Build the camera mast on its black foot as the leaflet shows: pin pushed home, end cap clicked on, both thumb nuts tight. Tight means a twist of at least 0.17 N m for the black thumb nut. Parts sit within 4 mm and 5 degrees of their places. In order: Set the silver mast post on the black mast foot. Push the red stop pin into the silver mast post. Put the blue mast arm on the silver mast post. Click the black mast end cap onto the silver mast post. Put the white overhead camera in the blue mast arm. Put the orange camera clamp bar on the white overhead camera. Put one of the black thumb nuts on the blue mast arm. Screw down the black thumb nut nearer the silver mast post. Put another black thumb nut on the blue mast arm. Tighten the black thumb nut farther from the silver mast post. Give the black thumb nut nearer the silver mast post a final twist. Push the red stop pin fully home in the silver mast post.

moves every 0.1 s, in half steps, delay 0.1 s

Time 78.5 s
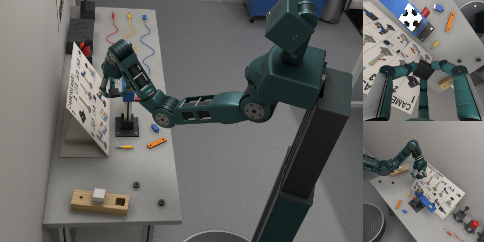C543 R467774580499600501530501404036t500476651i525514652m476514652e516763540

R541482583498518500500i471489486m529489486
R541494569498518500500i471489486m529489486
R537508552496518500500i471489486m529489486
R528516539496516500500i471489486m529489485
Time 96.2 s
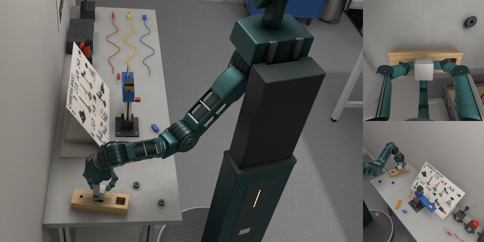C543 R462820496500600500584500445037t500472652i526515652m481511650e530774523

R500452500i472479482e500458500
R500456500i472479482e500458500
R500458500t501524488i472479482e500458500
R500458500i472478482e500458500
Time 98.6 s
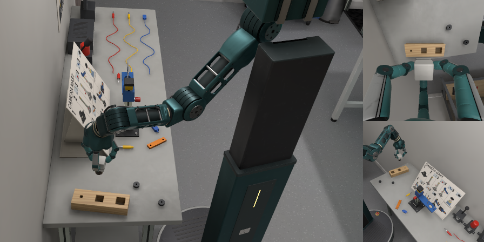C543 R461785498500600500582500443037t500472651i526515652m480511651e530737524

R484500573500520498500t501524489i474476482m515491493
R482500589502524496500t501524489i474476482
R481500603502528496500t501524489i474475482
R480500612502532498500t501524489i474475482m515491493
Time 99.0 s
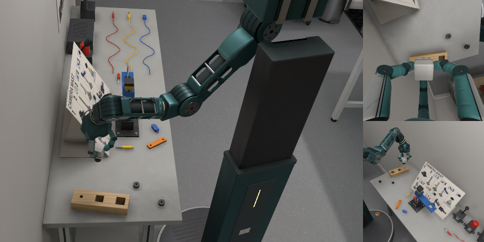C543 R458785514502600501573499431037t500472651i526515652m480512651e528739530

R481498619502532498500t501524489i474475482
R483496621502532496500t501524489i474475482m514491493
R485494623502532496500t501524488i474475481
R489494621504532498500t501524489i475475482
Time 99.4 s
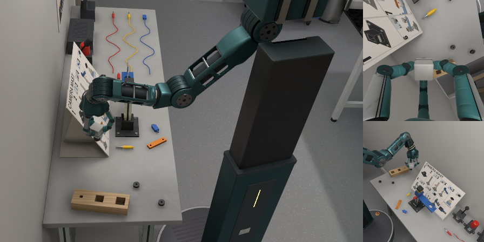C543 R454785539504600501555498416037t500472651i526515652m480512651e524739540

R491492622504532500500t501524489i475475482m514492494
R493490620502532500500t501524489i475475482
R495488622502530500500t501524489i475474481m513492494
R501488623502530502500t501524489i475474482
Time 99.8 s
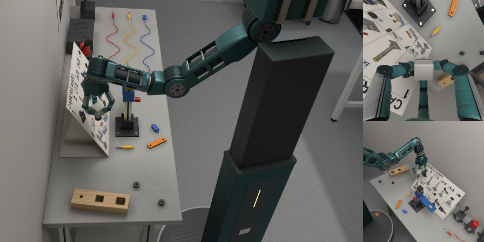C543 R452783564505600501534499406037t500472651i526515652m480512651e520738551

R505484621502530502500t501524489i475474482
R511480620502530502500t501524488i475474481m513492494
R515478618502528502500t501524488i475474481m513492494
R519478619502528502500t501524488i475474481m512492494
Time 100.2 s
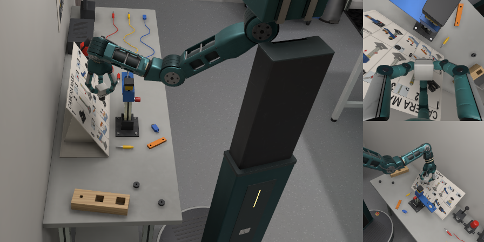C543 R453780590504600501512500401037t500472651i526515651m480512651e518735563

R523478617502530502500t501524489i475474482
R530480616502532502500t501524489i475474482m512493495
R536482613502532502500t501524489i475474482
R545488605500534500500t501524489i475474482
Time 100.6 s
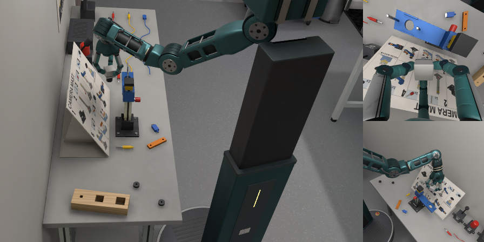C543 R458776615502600501490501400037t500472651i526515651m480512651e517732576

R554496590500536498500t501524489i475474482
R562504563498536496500t501524489i475474482
R563516535498532496500t501524489i475474482
R543528513498520498500t501524489i475474482
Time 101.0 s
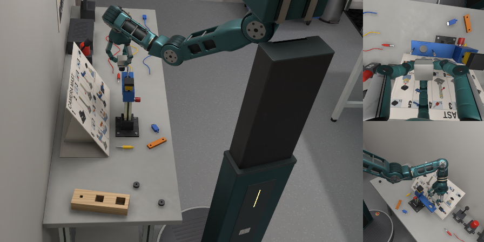C543 R470776631504600499465500406037t500472651i526515651m480512651e519730587

R522534502500510498500t501524489i475474482
R506530499t501524489i475474482m511493495
R500522500t501524489i475474482m511493495
Rt501524489i475474482m511493495
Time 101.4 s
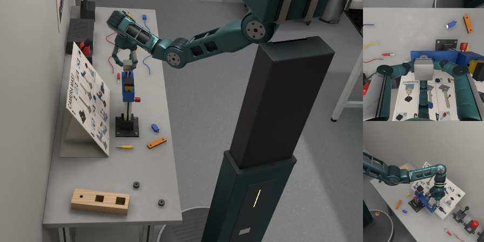C543 R474783632505600498459500409037t500472651i526515651m480512651e523733588

R500504498t501524489i475474482m511493495
Rt501524489i475474482m511493495
Rt501524489i475474482m511493495
R500498500t501524489i475474482m511493495
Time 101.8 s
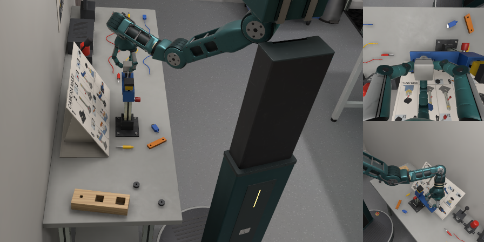C543 R474784632505600498459500409037t500472651i526515651m480512651e523733587

Rt501524489i475474482m511493495
Rt501524489i475474482m511492495
Rt501524489i475474482m511492495
R502498500498500500500t501524489i475474482m511492495
R502500500t501524489i475474482m511492495
R500502502498500500500t501524489i475474482m511492495
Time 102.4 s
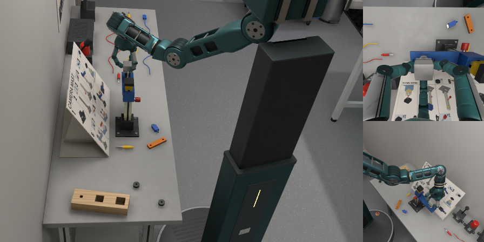C543 R474784632505600498459500409037t500472651i526515651m480512651e523733588

R500506502t501524489i475474482m511492495
R500508502t501524489i475474482m511492495
R502510500t501524489i475474482m511492495
R502510498t501524489i475474481m511492495
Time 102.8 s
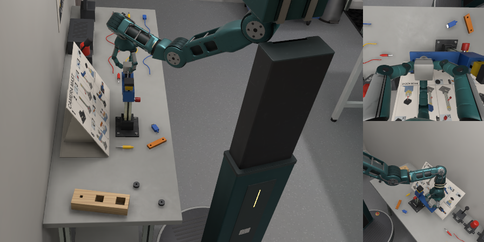C543 R474785632505600497459499409037t500472651i526515651m480512651e523733588

R502510498t501524489i475474481m511492495
R500510498t501524489i475474482m511492495
R500510500t501524489i475474482m511492495
R500512500t501524489i475474482m511492495
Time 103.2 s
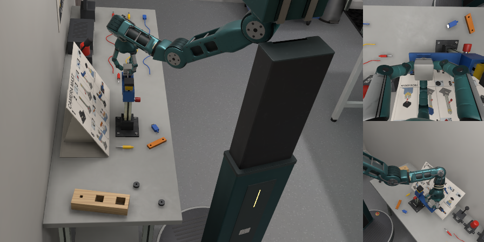C543 R474787632505600497459499409037t500472651i526515651m480512651e523733588

R500512500t501524489i475474481m511492495
R500510500t501524489i475474481m511492495
R500510500t501524489i475474481m511492495
R502510498t501524489i475474482m511492495
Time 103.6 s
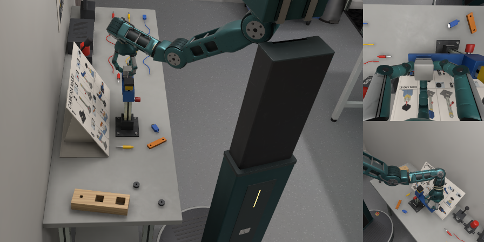C543 R474790632505600497459499409037t500472651i526515651m480512651e523733588

R502510498t501524489i475474482m511492495
R500510500t501524489i475474481m511492495
R500512500t501524489i475474481m511492495
R500508500t501524489i475474481m511492495
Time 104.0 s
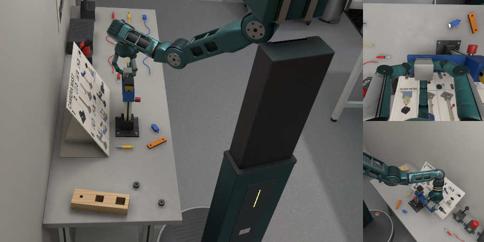C543 R474792632505600497459499409037t500472651i526515651m480512651e523734588

Rt501524489i475474482m511492495
Rt501524489i475474482m511492495
Rt501524489i475474482m511492495
Rt501524489i475474482m511492495
Rt501524489i475474482m511492495
Rt501524489i475474482m511492495
Rt501524489i475474482m511492495
Rt501524489i475474482m511492495
Rt501513495i485488493m505496498
R500500500t500500501i499500500m501500500
R502498500t500499500i501500500m499500500
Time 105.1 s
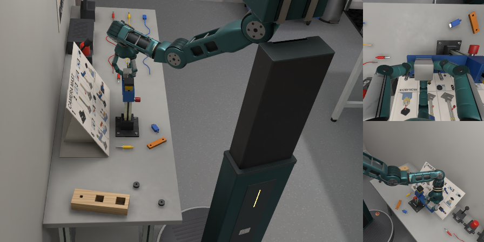C543 R474793632505600497459499409038t500472651i526515651m480512651e523733588

Rt500499500i501501500m499501500
Rt500499499i501501500m498501500
Rt500498500i501501500m497502500
Rt500494500i505503500m491505500
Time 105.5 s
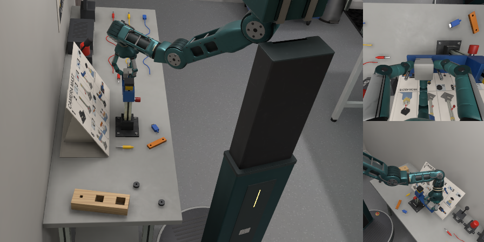C543 R474793632505600497459499409043t500469652i528516652m478513652e523734588

R500498500t500493500i506503500
Rt500496500i504502500
Ri500500501m496502501
Rt500501501
